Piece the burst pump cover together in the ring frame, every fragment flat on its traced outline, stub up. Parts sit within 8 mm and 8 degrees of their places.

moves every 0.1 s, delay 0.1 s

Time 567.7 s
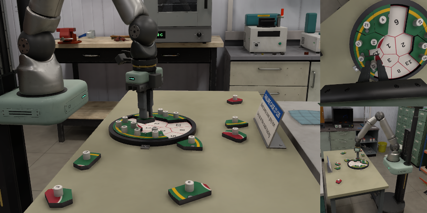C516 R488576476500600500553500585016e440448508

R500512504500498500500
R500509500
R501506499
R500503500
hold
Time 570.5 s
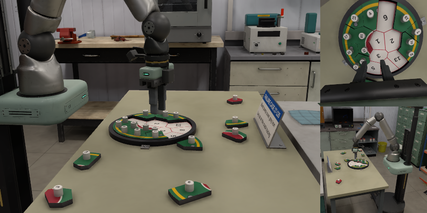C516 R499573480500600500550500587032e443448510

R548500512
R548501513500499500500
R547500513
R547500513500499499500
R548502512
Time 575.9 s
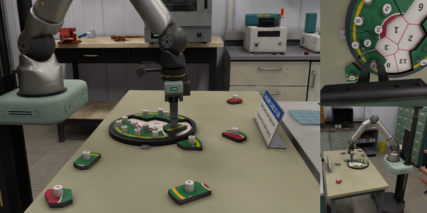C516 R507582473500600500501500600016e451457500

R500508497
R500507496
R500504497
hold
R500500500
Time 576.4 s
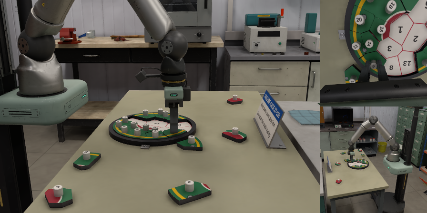C516 R507585471500600500502500600016e453459499

R500501500500500500510
R500500500500500500508
hold
hold
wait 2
R500492500
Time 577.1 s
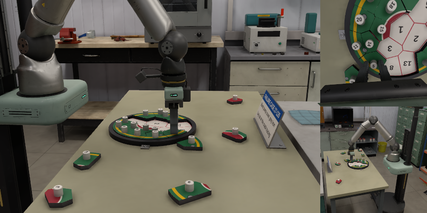C516 R507585471500600500502500600024e453459499

R500483500500500500508
R503475496
R507473490
R515484479500501500500
R521498470
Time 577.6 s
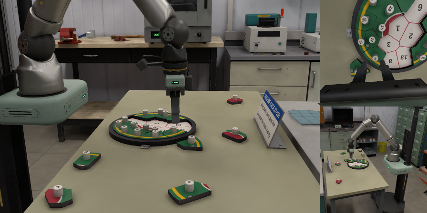C516 R509576469500600500502500600032e449456500

R521510470500501501500
R517514476500502500500
R511513486
R504510495
R500505499
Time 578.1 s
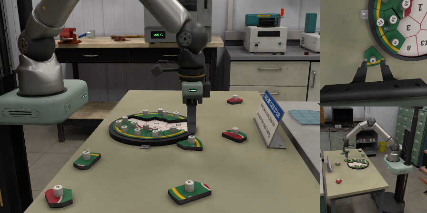C516 R518579456500600500504500600032e456466492

hold
R500500500
hold
hold
hold
R500504500
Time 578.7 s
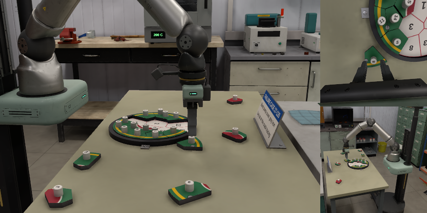C516 R518581456500600500504500600032e457466492

R501508500
R501511500
R500512500500500500493
R500510501
R500506500
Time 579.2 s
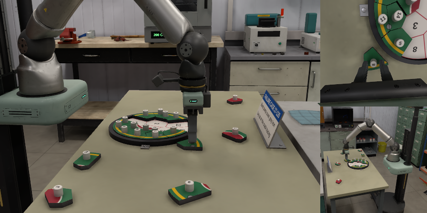C516 R518586456500600500504500600025e458468491

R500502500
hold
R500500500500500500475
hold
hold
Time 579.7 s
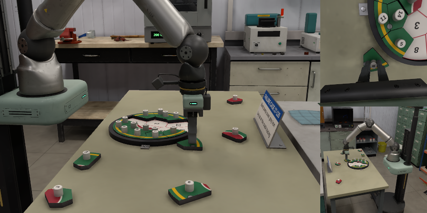C516 R518587456500600500504500600016e459469491

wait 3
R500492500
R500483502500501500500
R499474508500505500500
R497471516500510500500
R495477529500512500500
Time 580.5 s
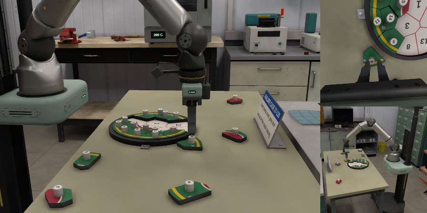C516 R518578458500600500510500600010e457465493

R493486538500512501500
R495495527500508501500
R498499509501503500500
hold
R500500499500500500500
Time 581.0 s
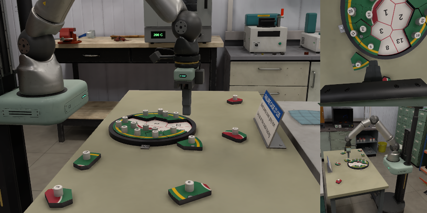C516 R516573470500600500524500597000e453458503

hold
R500500500500500500524
R501500495
R502500486500500500517
R505504475
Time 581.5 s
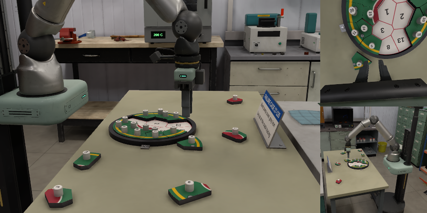C516 R516573469500600500524500597032e453458502

R507510466
R505516471
R502518485
R501514496
hold
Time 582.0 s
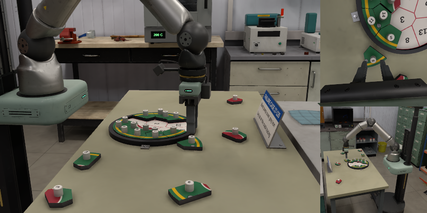C516 R518580456500600500524500597032e457465494

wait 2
R500500500
hold
R500501500
R500505500
R500509500
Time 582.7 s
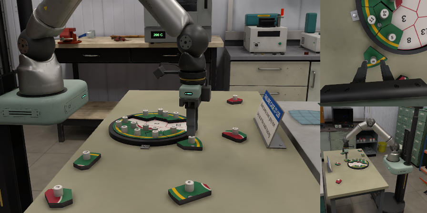C516 R519581456500600500524500597032e458466494

R500511500
R500511500500500500493
R500509500
R500506500
hold
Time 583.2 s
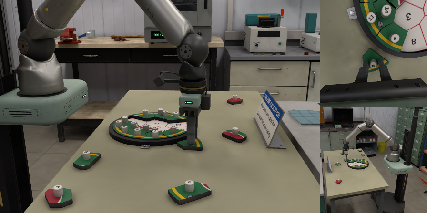C516 R519586456500600500524500597025e460469493

hold
R500500500500500500475
hold
hold
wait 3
R500492500
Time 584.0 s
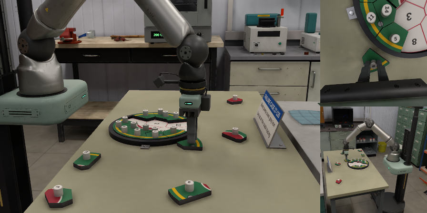C516 R518587456500600500524500597016e460469493

R500483501500501500500
R499474507500505500500
R497470516500509500500
R495475529500511500500
R493485539500512500500
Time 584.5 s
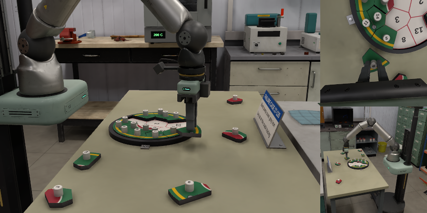C516 R518577459500600500531500595016e456463497

R492496542500513501500
R492503541500513501500
R494508533500512500500
R496511522500510500500
R498513511501506500500
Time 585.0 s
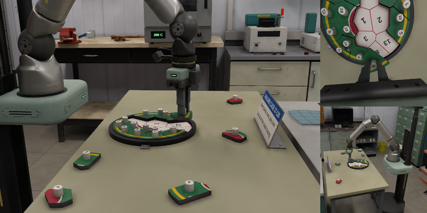C516 R514575481500600499553501585016e454456510

R500512504501503500500
R500509501500501500500
R500506501
R500503500
hold
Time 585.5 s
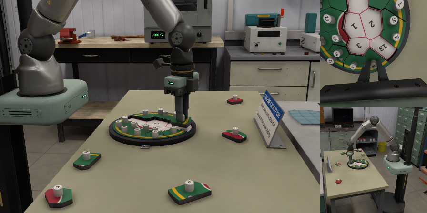C516 R513581484500600500558500581016e457458511

hold
hold
R500503500
R500506499
R501508498
R501507497
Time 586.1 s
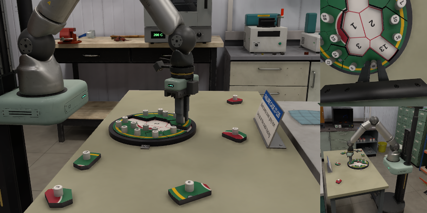C516 R514583484500600500558500581016e457459511

R501505498
hold
hold
R500500500500500500510
R500500500500500500508
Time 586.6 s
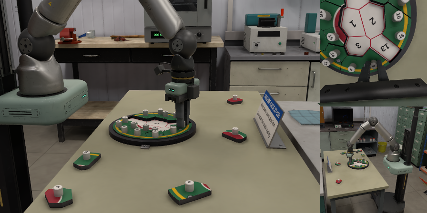C516 R514585483500600500558500581016e459460510

hold
hold
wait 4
R500501501
hold
hold
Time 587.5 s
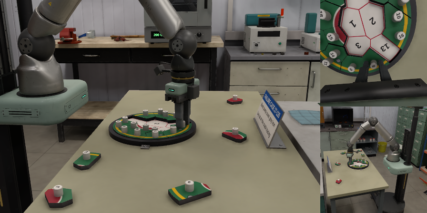C516 R514585483500600500558500581024e459460510

hold
R500492500
R500484500500500500508
R500477496500497500500
R500475490500494500500
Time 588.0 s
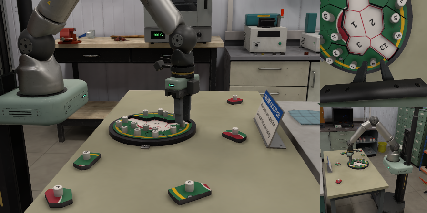C516 R514581483500600500558500582032e457458511

R499480478500491500500
R499488465500488500500
R500495454500487500500
R499498449500488500500
R498500447500488500500
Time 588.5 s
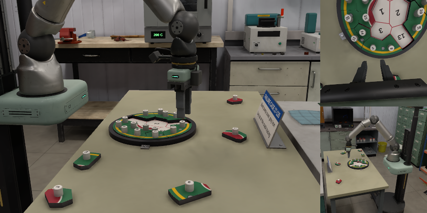C516 R514573465500600500540500592032e453457503

R499500446500487500500
R499500446500487500500
R499501447500487500500
R499501447499487500500
R499501447499488500500
